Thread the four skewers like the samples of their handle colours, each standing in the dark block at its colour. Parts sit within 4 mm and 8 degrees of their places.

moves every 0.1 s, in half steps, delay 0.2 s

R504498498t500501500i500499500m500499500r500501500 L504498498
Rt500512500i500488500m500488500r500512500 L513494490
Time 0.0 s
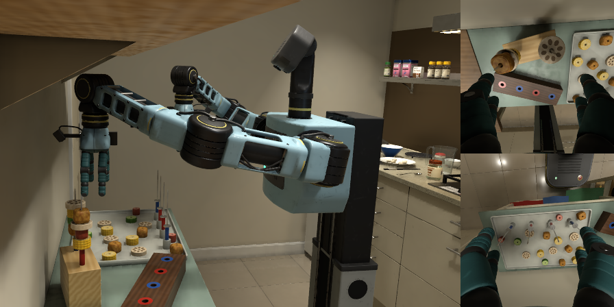C510 R463567617500600500519500402112t519434631i519566631m481566631r481434631e503546673 L423574509500600500481500598112t519566631i519434631m481434631r481566631e489541476

L528488479e516490464
R502500498t500511500i500489500m500489500r500511500 L551486458e532482428
Rt500510499i500490499m500490499r500510499 L575488439e553472399
Rt500511500i500490500m500490500r500510500 L592494425e565476388
Rt500511500i500489500m500489500r500511500 L601498420e572488391
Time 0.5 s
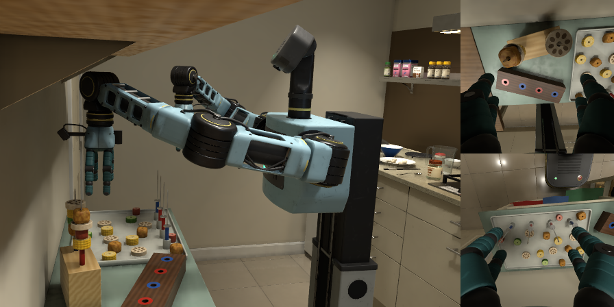C510 R463567617500600500519500402089t519448631i519553632m481553632r481447632e503547673 L429572504499600499481500598112t519566631i519434631m481434631r481566631e493539466

Rt500512500i500489500m500489500r500511500 L603498419
R502500500t500512500i500489500m500489500r500511500 L603498419
Rt500512500i500489500m500489500r500511500 L601498420
Rt500512500i500489500m500489500r500511500 L601496420
R504500500t500512500i500488500m500488500r500512500 L601496420
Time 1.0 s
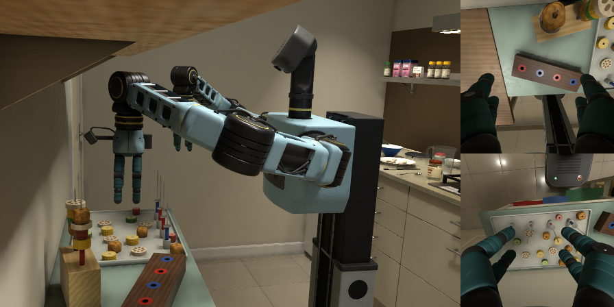C510 R463567617500600500519500402055t519466631i519537631m481537631r481463631e503547673 L450572487499600500481500598112t519566631i519434631m481434631r481566631e510538444

Rt500511500i500488500m500488500r500512500 L601496420
Rt500506500i500489500m500489500r500511500 L601496420
R502500500t500503500i500494500m500494500r500506500 L601496420
Rt500502499i500497499m500497499r500503499 L601496420
R502502500t500506498i500492497m500492497r500508497 L601498420
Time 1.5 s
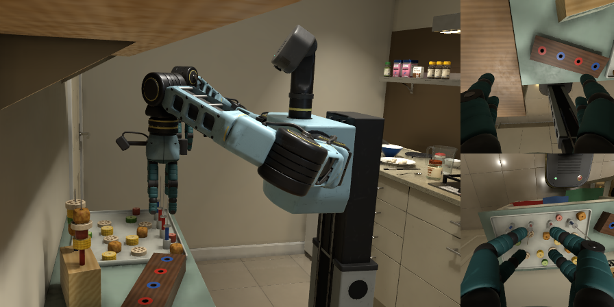C510 R463567617500600500519500402026t519480631i519522632m481522632r481478632e503547673 L473571469499600500481500598112t519566631i519434631m481434631r481566631e531542431

Rt500501500i500498500m500498500r500502500 L601496420
L601496420
Rt500497501 L590496429
L576498443
L561498455500500498500
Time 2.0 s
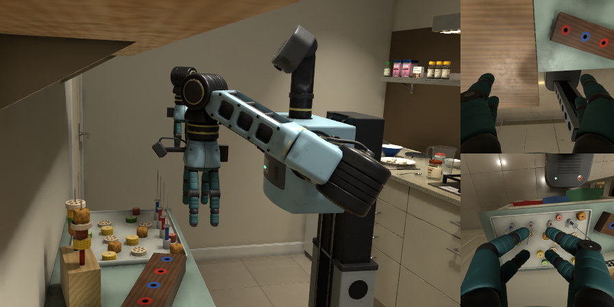C510 R464568617500600500519500402023t519481631i519520631m481520631r481480631e503547673 L492571454499600500481500598112t519566631i519434631m481434631r481566631e554548426

Re500500500 L552498460e559506505
Re502500500 L559500453e572500512
R502502500 L574502441e591498522
L581504438e602492528
L576504445e590486532
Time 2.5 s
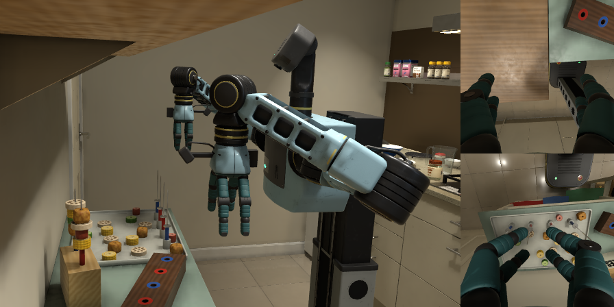C510 R463568617500600500519500402024t519480631i519520631m481520631r481480631e503547673 L503571445500600501481499598112t519566631i519434631m481434631r481566631e570550428

L554502459e568484526
hold
R500500502 L511500491
hold
hold
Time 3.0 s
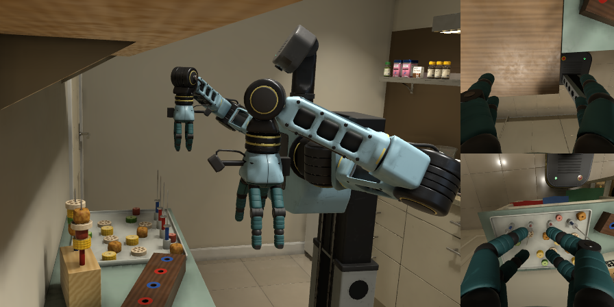C510 R463568617500600500519500402024t519480631i519520631m481520631r481480631e503547673 L514572437500600500481500598112t519566631i519434631m481434631r481566631e583548433

hold
hold
hold
R504500502 L502498502
hold
R504498502 L504498502
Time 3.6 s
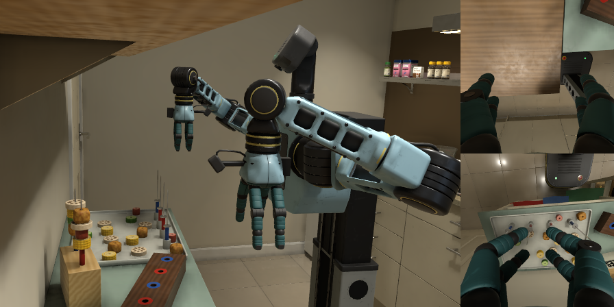C510 R464568617500600500519500402024t519480631i519520631m481520631r481480631e503547673 L514572437500600500481500598112t519566631i519434631m481434631r481566631e583548433

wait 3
R502500502
hold
R500502498496500500500
R490504487486498498500
R476506471471496493500
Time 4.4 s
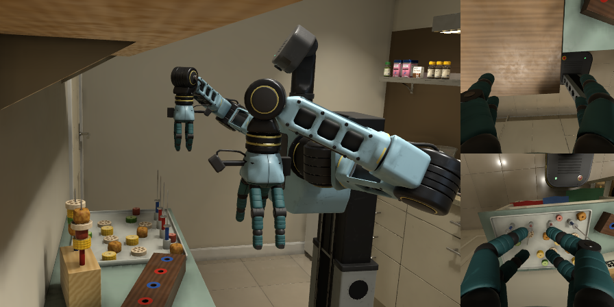C510 R464568617500600500519500402024t519480631i519520631m481520631r481480631e503547673 L514572437500600500481500598112t519566631i519434631m481434631r481566631e584548433

R456508455453496491500
R435508445437498491500
R410506440421504495500e494522501
R385502447410514503500e496532498 Le498502498
R355498467405526511500e498540500 Le498502498
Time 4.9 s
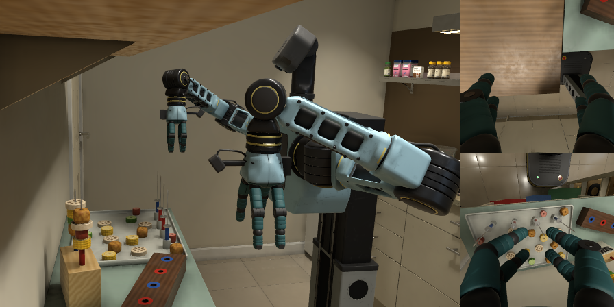C510 R456569608507596473520472406024t519480631i519520631m481520631r481480631e501549672 L514572437500600500481500598112t519566631i519434631m481434631r481566631e584548433

R329500500406542521500e504540500
R308510545413560528500e510540501
R300524594423574533500e517542504
R305544642439586533500e517540504
R326560681457592531500e523536505
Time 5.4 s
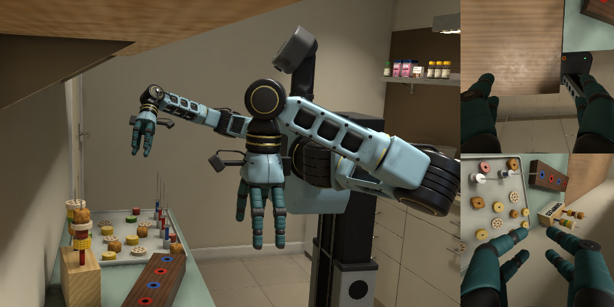C510 R423570604486559421507421439024t519480631i519520631m481520631r481480631e501558672 L514571437500600500481500598112t519566631i519434631m481434631r481566631e584548433

R358572702475592527500e521532506 L502500502
R395576702488584521500
R431570681498572516500
R460556642501556510500
R481536593503536506500
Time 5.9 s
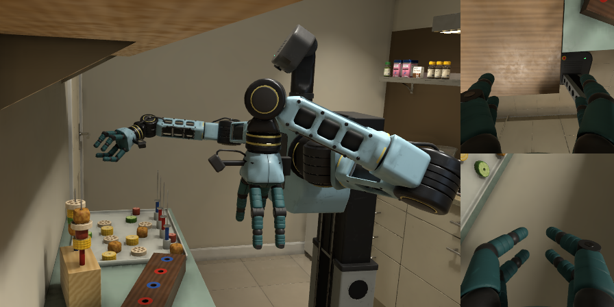C510 R389582640432531433495408462024t519480631i519520631m481520631r481480631e504565672 L514571437500600500481500598112t519566631i519434631m481434631r481566631e584547433

R493518547502520502500
hold
hold
hold
hold
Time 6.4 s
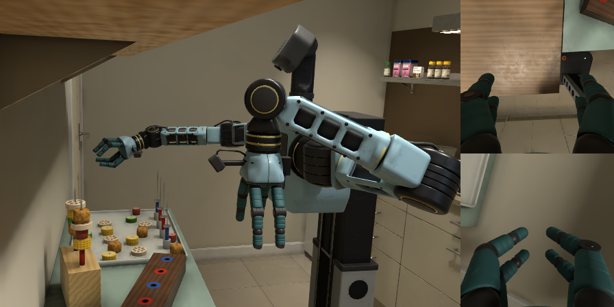C510 R385588656419530449490408463024t519480631i519520631m481520631r481480631e505565673 L514572437500600500481500598112t519566631i519434631m481434631r481566631e584547433

R502494500 L502494500
R502482500e500488500 L502484500e498486498
R502468500e500472500 L502470500e498470500
R502450500e500460500 L504454500e496460498
R502442500e500452500 L504444500e496456496
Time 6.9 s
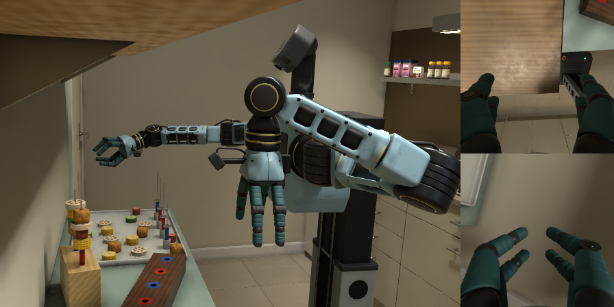C510 R385585656419530449489408463024t519480631i519520631m481520631r481480631e505563673 L514568437500600500481500598112t519566631i519434631m481434631r481566631e583546433

R502440500e500450500 L504440500e494452497
R502446500e500452500 L502448500e496452498
R502454500e500456500 L502456500e500454500
R502458500e500460500 L502460500e500458498
R502458500e500458500 L502458500e500458498
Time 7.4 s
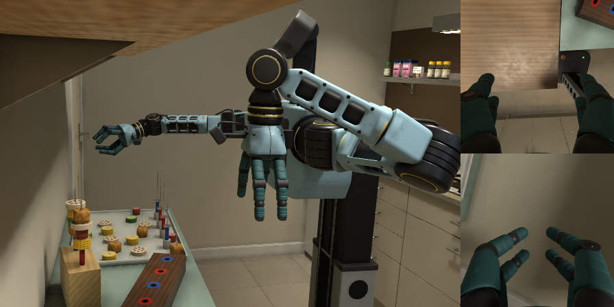C510 R385575656419530449489408463024t519480631i519520631m481520631r481480631e505553673 L514558437500600500481500598112t519566631i519434631m481434631r481566631e583536433

R504458500e500460498 L502458500e500458500
R504452500e500452500 L502452500e500452500
R504452500e500454500 L504452500e500452500
R502452500e500454500 L504454500e500454500
R502456500e500458498 L504458500e500458500
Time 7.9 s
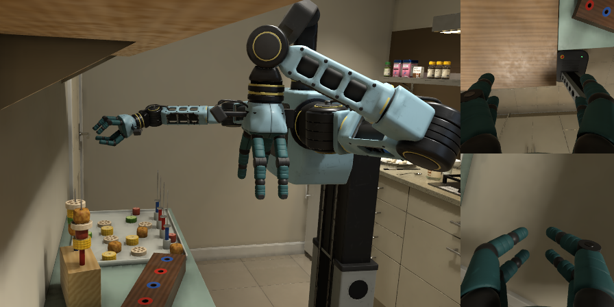C510 R385566656419530449489408463024t519480631i519520631m481520631r481480631e505544673 L514549437500600500481500598112t519566631i519434631m481434631r481566631e583527433

R502452500e500454498 L502454500e500452500
R502446500e500448500 L502448500e498448498
R502448500e500450500 L502450500e498448500
R504456500e500456500 L502458500e500454500
R504472500e500466498 L504472500e504460502
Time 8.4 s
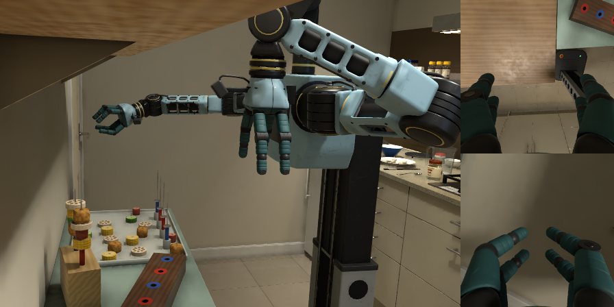C510 R385556656419530449489408463024t519480631i519520631m481520631r481480631e505534673 L514539437500600500481500598112t519566631i519434631m481434631r481566631e583517433

hold
hold
hold
hold
hold
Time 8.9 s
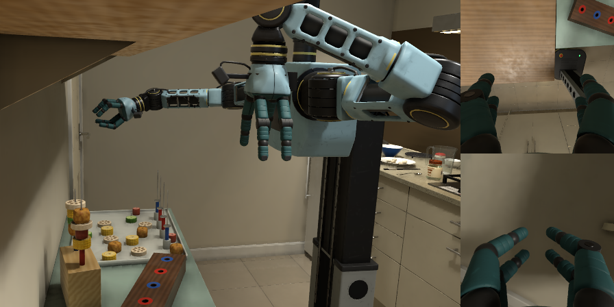C510 R385552656419530449489408463024t519480631i519520631m481520631r481480631e505530673 L514536437500600500481500598112t519566631i519434631m481434631r481566631e584512433

R498492496496502504500
R486476487487508510500
R473456479472518517500
R461436476452530524500
R456428487435542526500
R459432511418558522500
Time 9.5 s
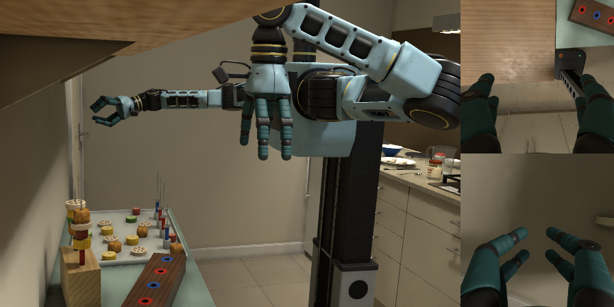C510 R381546653413517453494403476024t519480631i519520631m481520631r481480631e505532672 L514536437500600500481500598112t519566631i519434631m481434631r481566631e584512433

R473460543404570509500 L502500500
R494506571392578488500e518576478
R524566582387580467500e527582475
R557624574385572443500e539584471
R590664546388558424500e549584470
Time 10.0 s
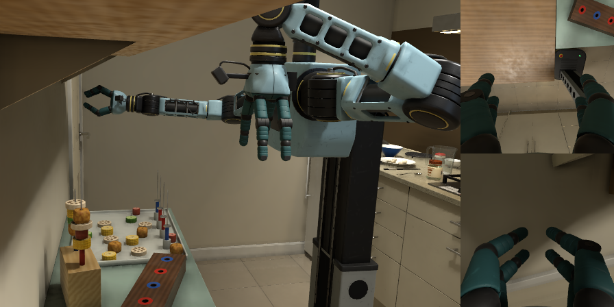C510 R375540663400498497501410543024t519480631i519520631m481520631r481480631e507545669 L514536437500600500481500598112t519566631i519434631m481434631r481566631e584512433

R620678510395542414500e555578469
R642668473405524412500e559568471
R651640448416508417500e559554473
R646606437429496430500e554540478
R628572441445490442500e544530483
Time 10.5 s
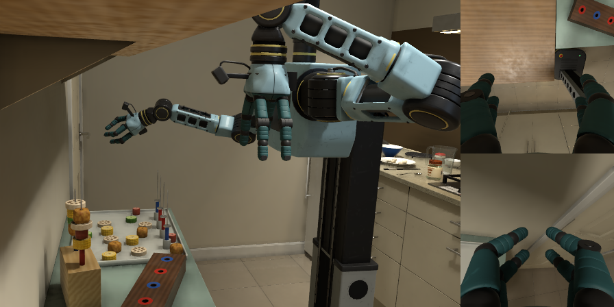C510 R402577664421561503482472594024t519480631i519520631m481520631r481480631e519560663 L514536437500600500481500598112t519566631i519434631m481434631r481566631e584512433

R599544452461488458500e533518488
R565524470475490473500e517510494
hold
R513502494
hold
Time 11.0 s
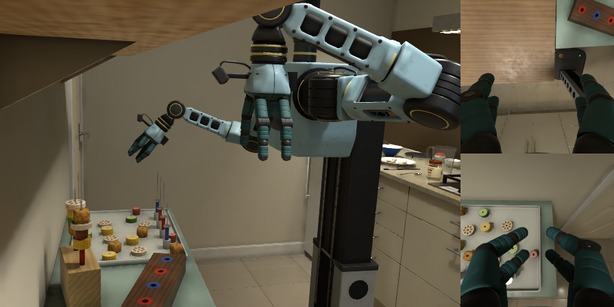C510 R418585656437576483473499596024t519480631i519520631m481520631r481480631e526565660 L514536437500600500481500598112t519566631i519434631m481434631r481566631e583512433

hold
hold
B499499502
B494497512
B485492528
B476487545
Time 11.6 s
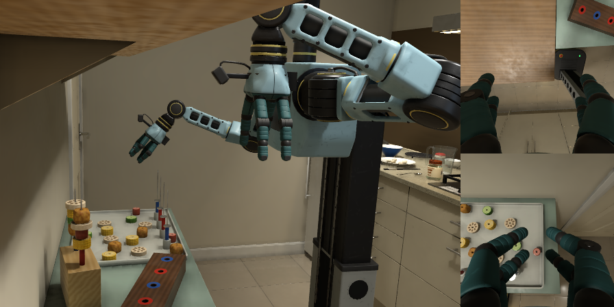C510 R418585655438577482472500596024t519480631i519520631m481520631r481480631e525564661 L514536437500600500481500598112t519566631i519434631m481434631r481566631e586512434

B470484558
B467482565
B466481566
B469482561
B474485551
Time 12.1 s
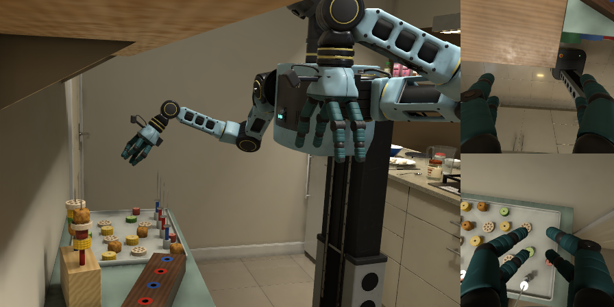C510 R415585637442576471454500589024t519480631i519520631m481520631r481480631e517564663 L551536441500600500462500593112t519566631i519434631m481434631r481566631e624512454

B482489537
B490495519
hold
hold
hold
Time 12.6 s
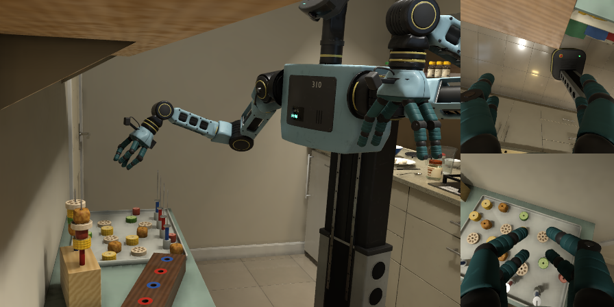C510 R413585625447576463443500582024t519480631i519520631m481520631r481480631e513564664 L575535450500600500450500587112t519566631i519434631m481434631r481566631e642512468

hold
hold
hold
hold
hold
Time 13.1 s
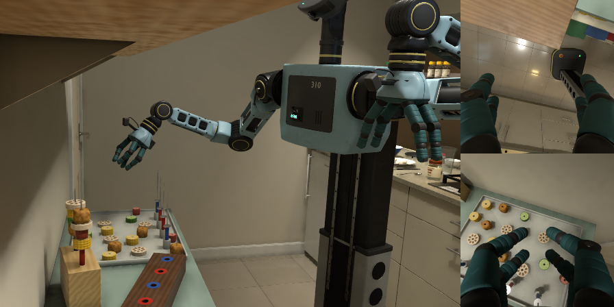C510 R413585624447577463443500582024t519480631i519520631m481520631r481480631e513564664 L575536449500600500450500587112t519566631i519434631m481434631r481566631e642512468

hold
R527500505498508504500
R554498510497518506500
R591494520493530511500
R614490525492538515500
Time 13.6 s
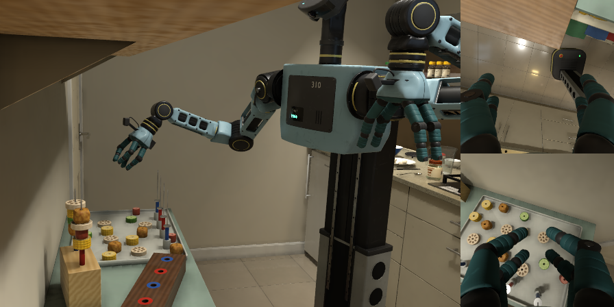C510 R414585624446576464444500583024t519480631i519520631m481520631r481480631e517566664 L574536448500600500450500587112t519566631i519434631m481434631r481566631e642512468

R630496529492540517500
R634510531494538517500
R628536527496530515500
R617564523495520513500
R596592511495508511500e648464442
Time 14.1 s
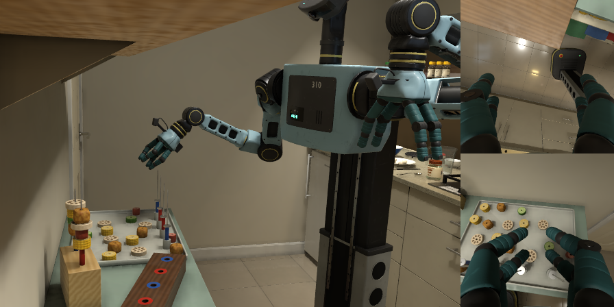C510 R438585630430567476467500594024t519480631i519520631m481520631r481480631e551573656 L575536449500600500450500587112t519566631i519434631m481434631r481566631e642512467

R576612497497496510500e610458463
R548624482497486510500e562464493
R529628472497478510500
R511614471495478509500
R503592475497480506500
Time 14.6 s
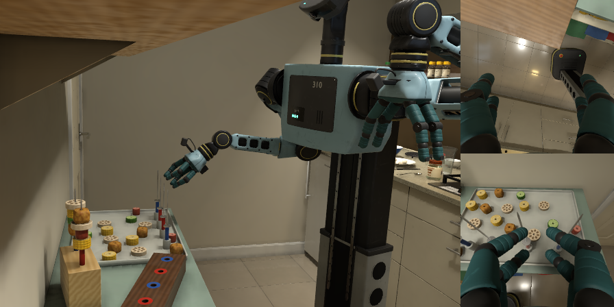C510 R455605630424560475468500595024t519480631i519520631m481520631r481480631e572566650 L575536448500600500450500587112t519566631i519434631m481434631r481566631e642512468

R498556486
R499528494
hold
hold
hold
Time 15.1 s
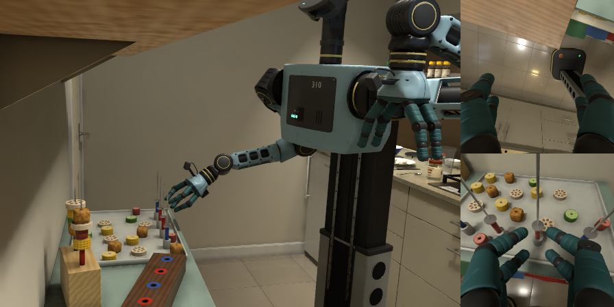C510 R455620625425557466458500591024t519480631i519520631m481520631r481480631e568565655 L575536449500600500450500587112t519566631i519434631m481434631r481566631e642512468

hold
hold
hold
R498500500
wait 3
R481506496
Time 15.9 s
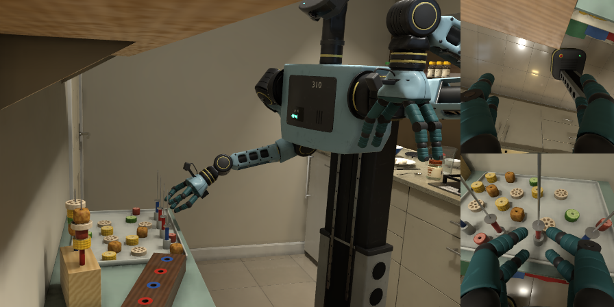C510 R455620625425557466458500591024t519480631i519520631m481520631r481480631e568565655 L575536449500600500450500587112t519566631i519434631m481434631r481566631e642512468

R465512490
R450512484
R446510482
R452506482
R462504484
R479502490
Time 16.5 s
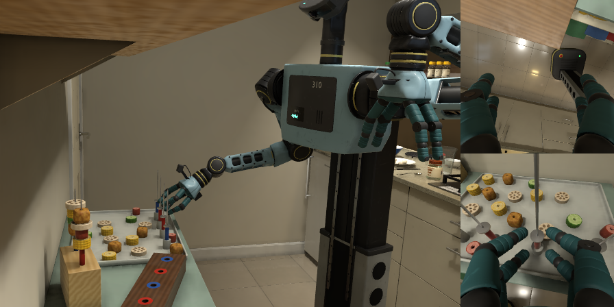C510 R446622622425557466458500591024t519480631i519520631m481520631r481480631e560572652 L575536449500600500450500587112t519566631i519434631m481434631r481566631e642512468

hold
R498498500
hold
hold
hold
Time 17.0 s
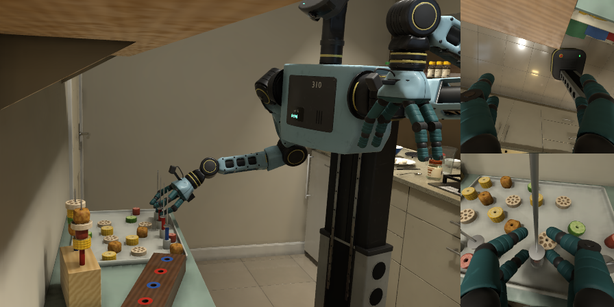C510 R444622621425557466458500591024t519480631i519520631m481520631r481480631e558574650 L575536449500600500450500587112t519566631i519434631m481434631r481566631e642512468

Rt500505500i500494500m500494500r500506500
hold
Rt500505500i500494500m500494500r500506500
Rt500505500i500494500m500494500r500506500
Rt500503500i500498500m500498500r500502500
Rt500507497i500489495m500489495r500511495
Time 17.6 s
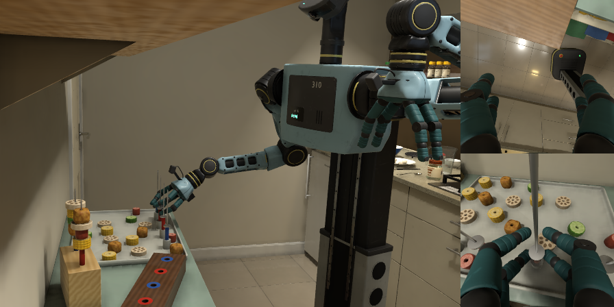C510 R444622621425557466458500591010t519487631i519513631m481513632r481487632e558574650 L575536449500600500450500587112t519566631i519434631m481434631r481566631e642512468

Rt500513493i500479488m500478488r500522488
Rt500517491i500473484m500471483r500529483
R500486502500498500500t500512493i500480488m500473484r500527484
R500462502t500514492i500478486m500470481r500530481
R498430498500496500500i500478485m500469480r500531480
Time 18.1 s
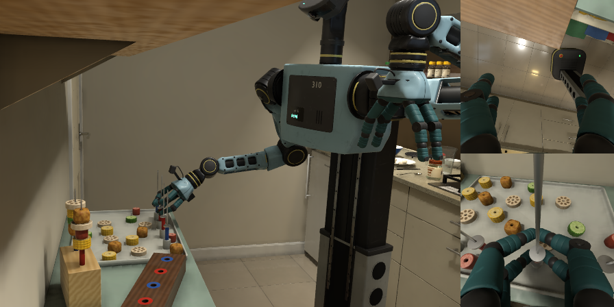C510 R444622621426557466458500591000t519493628i519503627m481511630r481489630e558573651 L575536448500600500450500587112t519566631i519434631m481434631r481566631e642512468

R491402491500490500500t500515492i500477485m500468480r500532480
R481386476500480500500i500476484m500468479r500532479
R473384457500468500500
R468392435500460500500
R470402417500456500500i500477484
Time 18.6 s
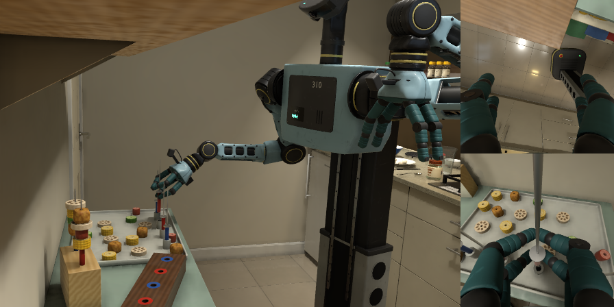C510 R441601616431558457447500585000t519493628i519503627m481511630r481489630e555572656 L575536448500600500450500587112t519566631i519434631m481434631r481566631e642512468

R476418400498458500500
R487436387498460500500
R498460375498464500500i500477485
R507482370500468500500m500469480r500531480
R515500369500474500500
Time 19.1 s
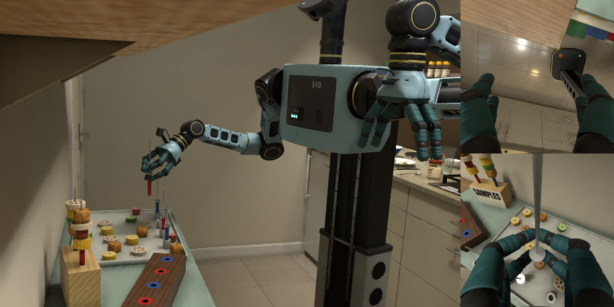C510 R437587596444558440427500568000t519493628i519503627m481511630r481489630e535571661 L575536449500600500450500587112t519566631i519434631m481434631r481566631e642512468

R521514369500478500500
R523522368498482500500i500478485
R525526368498486500500
R525526368498488500500t500514492
R527526366498490500500
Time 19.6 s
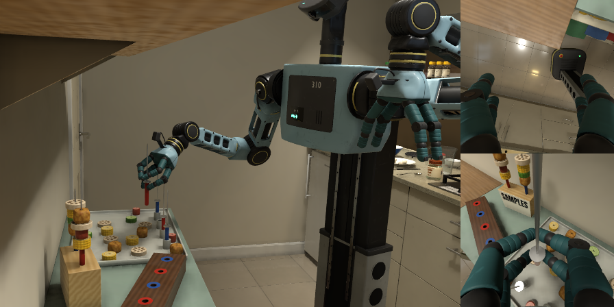C510 R441589568454558433417500556000t519493628i519503627m481511630r481489630e524576652 L575536448500600500450500587112t519566631i519434631m481434631r481566631e642512468

R525524366
R524522364
R524520364500500502500t500515492
R524518364500504502500
R524518364
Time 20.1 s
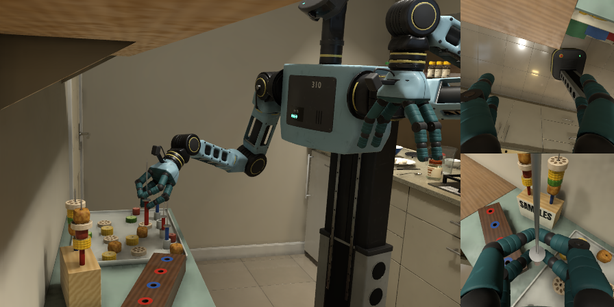C510 R446595538457558431415500553000t519493628i519503627m481511630r481489630e520583633 L575536448500600500450500587112t519566631i519434631m481434631r481566631e642512468

R524518364498504500500e499504389
R524518364e494496394
R524518364498498500500
R525520366498492500500
R527520366498488500500
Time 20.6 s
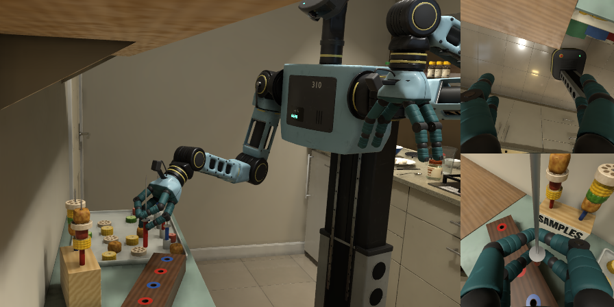C510 R450599512455558432417500555000t519493628i519503627m481511630r481489630e519584610 L575536448500600500450500587112t519566631i519434631m481434631r481566631e642512468

R527522368498486502500t500514492
R529522366500484502500e465458411
R526520378500484502500e455452423
R523518401500484500500t500515492
R516512434
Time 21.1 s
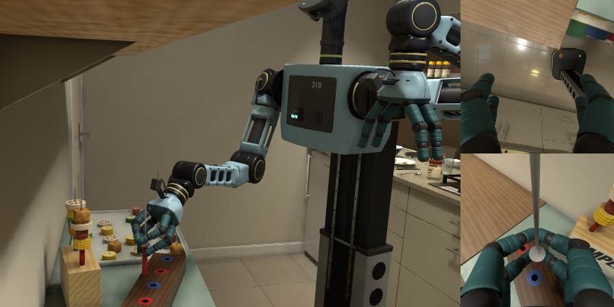C510 R455604484461558428412500547000t519493628i519503627m481511630r481489630e514577591 L575536448500600500450500587112t519566631i519434631m481434631r481566631e642512468

R512504464498492500500
hold
hold
hold
hold
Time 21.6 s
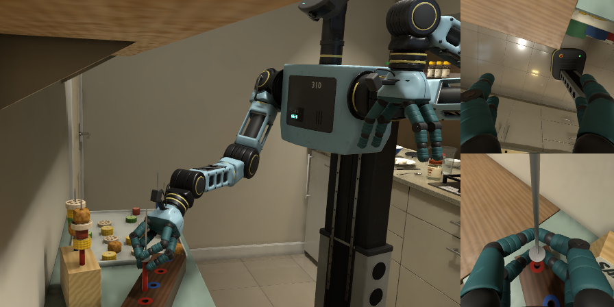C510 R457606475465557426409500542000t519493628i519503627m481511630r481489630e511572585 L575536448500600500450500587112t519566631i519434631m481434631r481566631e642512468

hold
hold
R502498502t500514492
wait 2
R500512504t500515492
R501524506
R501530506
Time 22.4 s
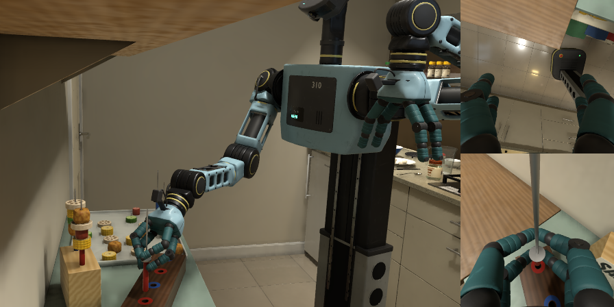C510 R458606475465557426409500542000t519493628i519503627m481511630r481489630e511572585 L575536448500600500450500587112t519566631i519434631m481434631r481566631e642512468

R500528504
R500524504
R500522504e492494499
R500514504e490494501
R500508504
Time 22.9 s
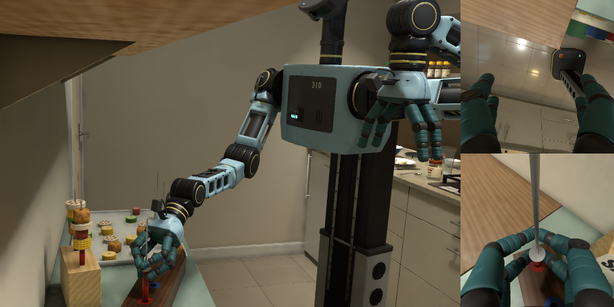C510 R458613475465557426409500542000t519493628i519503627m481511630r481489630e511572585 L575536448500600500450500587112t519566631i519434631m481434631r481566631e642512468

hold
Rt500514492
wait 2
R500516502t500515492
R500536502
R500548502
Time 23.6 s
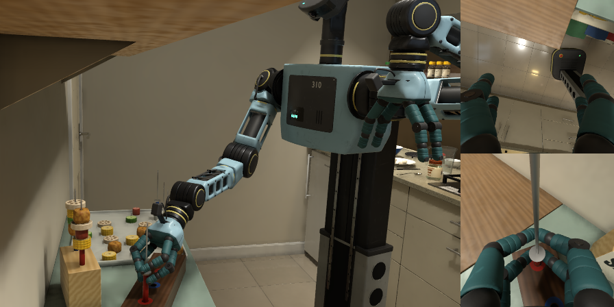C510 R458614476465557426409500542000t519493628i519503627m481511630r481489630e510572585 L575536448500600500450500587112t519566631i519434631m481434631r481566631e642512468

R500546504
R500532504
hold
hold
hold
